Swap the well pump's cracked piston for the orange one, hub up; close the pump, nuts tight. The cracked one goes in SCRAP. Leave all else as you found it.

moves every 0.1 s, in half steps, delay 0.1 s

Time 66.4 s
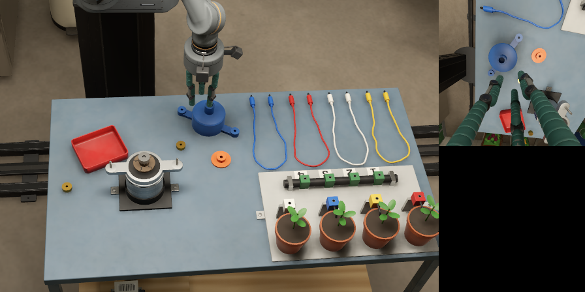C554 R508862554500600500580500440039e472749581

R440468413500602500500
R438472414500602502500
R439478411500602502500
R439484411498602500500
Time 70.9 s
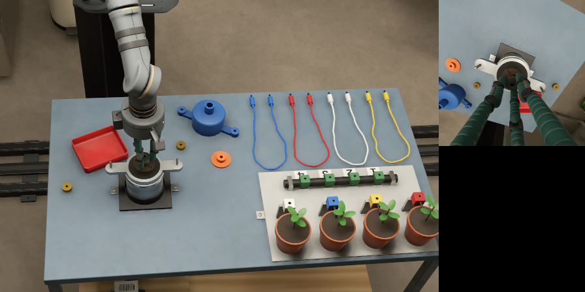C554 R475864507500600500478500402027e457762555

R502498500500378500500
R502498500500380500500
R502498498500380500500
R502498498498382500500
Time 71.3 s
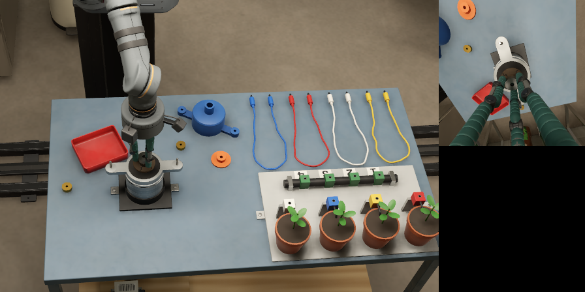C554 R475864507500600500554500416027e456763555

R502498498498380500500
R502498498498380500500
R502498498498380500500
R502498498498380500500e492508501
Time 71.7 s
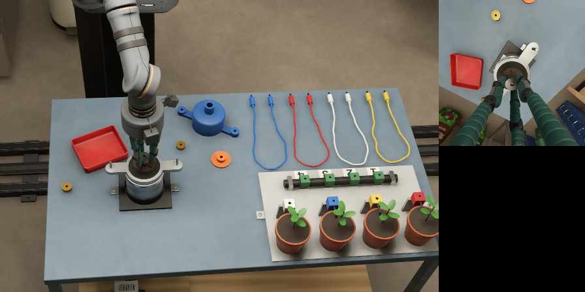C554 R475864507500600500600500500027e455763555

R502498498498380500500
R504498499498380500500
R504498499498380500500
R504498499498380500500
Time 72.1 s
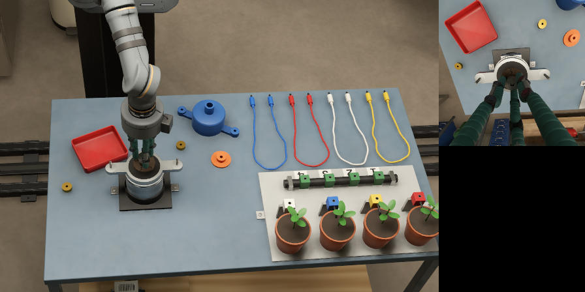C554 R474864507500600500562500578027e454765555

R504498499498380500500
R502498500498380500500
R502498500500380500500
R502498500500380500500
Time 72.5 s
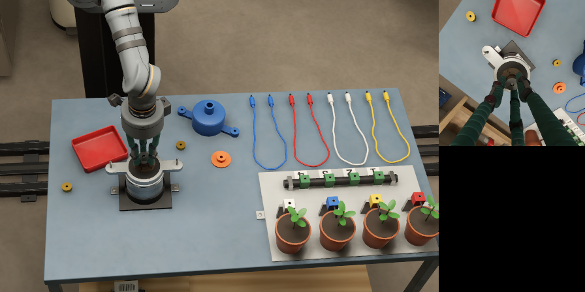C554 R474864507500600500477500597027e453765556

R502498500498380500500
R502498502498382500500
R502498502500388500500
R502498502500428500500
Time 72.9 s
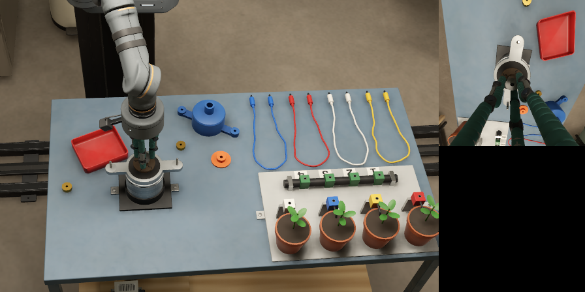C554 R475864507500600500410500544027e453765556

hold
R502498502500496500500
hold
hold
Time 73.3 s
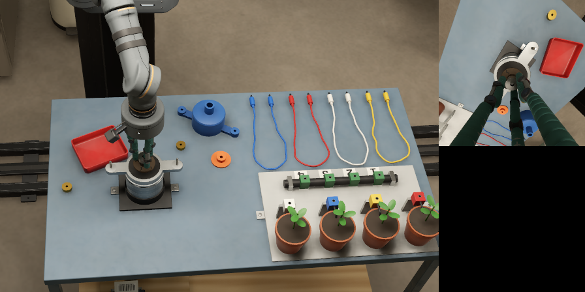C554 R475864507500600500401500513027e453765556

R500498502500500500513
hold
hold
hold
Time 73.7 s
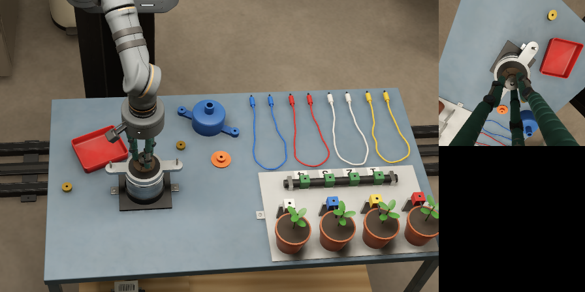C554 R475864507500600500401500513034e453765556

R498502498500510500500
R500502498500548500500
R500500500500586500500
R500500500500606500500e496502503
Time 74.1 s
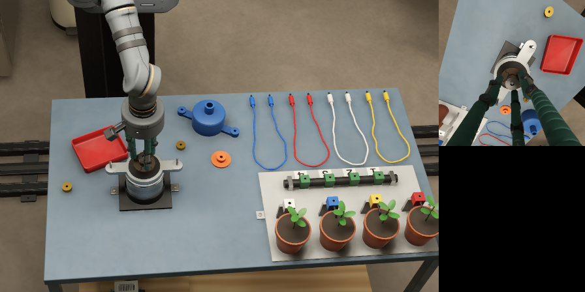C554 R475864507500600500402500520040e453765556

R500500500500610500500
R498500500500612500500
R500500500500612500500
R502500500500610498500
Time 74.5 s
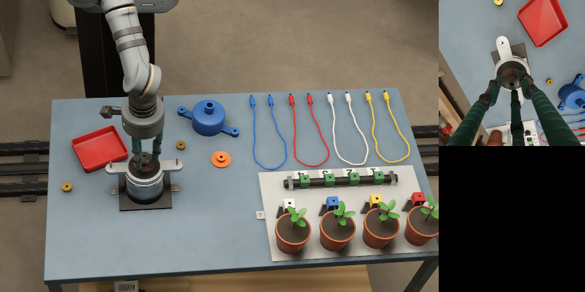C554 R475864507500600500453500588040e453765556

R502500500500610498500
R498500500500612500500
R498500500500610500500
R500500500500610500500
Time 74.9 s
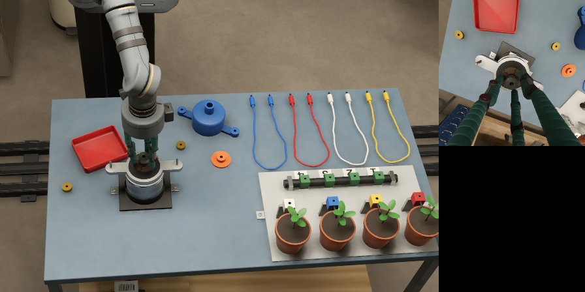C554 R475864507500600500533500594040e454764556

R502500500500610500500
R500500500500612500500
R500500500500610498500e496502501
R500500500500610498500
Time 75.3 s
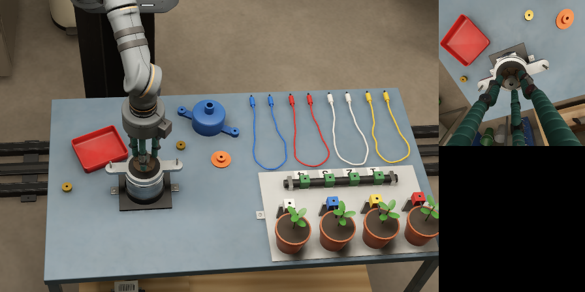C554 R475864507499600500592501539040e455764555

R498500500500612498500
R500500500500610500500
R502500500502610500500
R502500500500610500500
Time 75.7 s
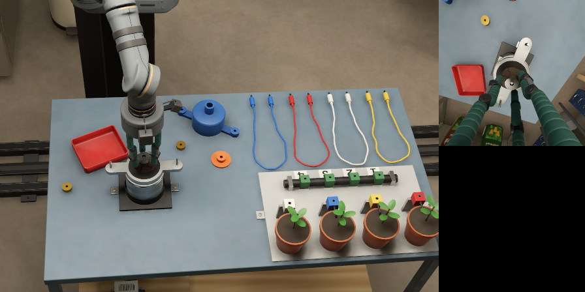C554 R475864507500600500591500459040e455764556

R498500500500610500500
R498498500500610500500
R500500500500602500481
R502500500500564500500
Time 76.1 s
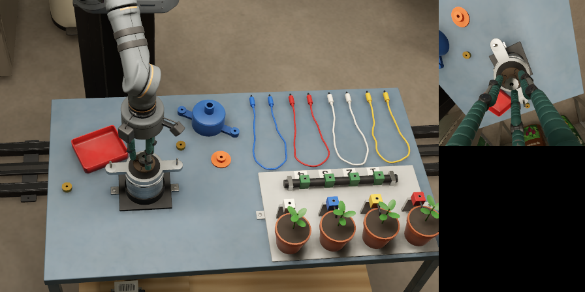C554 R475864507500600500532500405040e456763555

R500500500500524500500
hold
hold
hold
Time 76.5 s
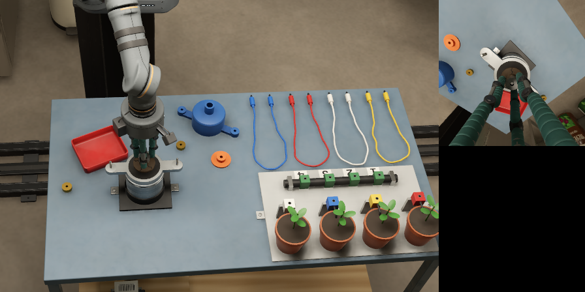C554 R475864507500600500503500400028e456762555

hold
R502500498498500500492
R502500498498492500500
R500500498500450500500
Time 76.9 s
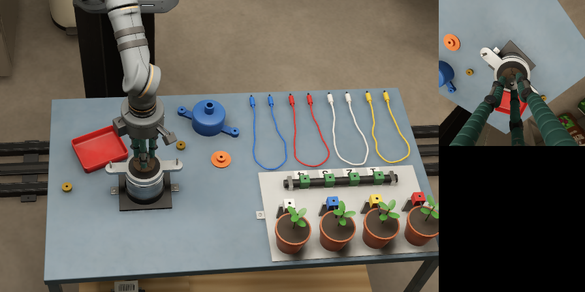C554 R475864507500600500504500400027e456762555

R500500498500404500500
R502500498498382500500
R502500498498380500500
R502500498498378500500
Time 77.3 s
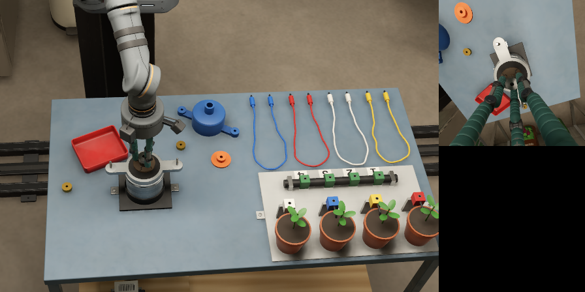C554 R475864507500600500558500418027e456763555

R502500498498378500500
R502500498498378500500
R502500498498378500500
R502500500498380500500e492508501
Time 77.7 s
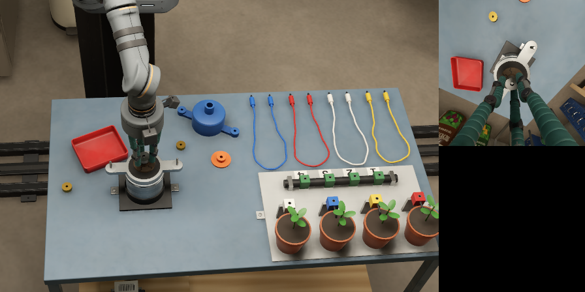C554 R475864507500600500600500495027e455763555

R502500500498380500500
R502500500498380500500
R502500500498378500500
R502500500498378500500
